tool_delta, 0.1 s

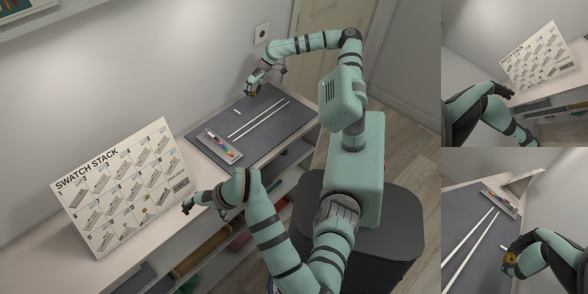R 144 1081 1276, 1 100 0, -88 1 -47, 19, tips 13 22 105, 20 53 105, 5 55 105. L -33 855 536, 0 100 0, 96 0 -29, 81, tips 13 10 103, 18 -89 104, 3 -90 105. Base. Camera 1184, 0 75 67, 100 0 0

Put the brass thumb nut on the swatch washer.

R514554500499500500485t500505499i500498500m500497499 L500501500 B500500500
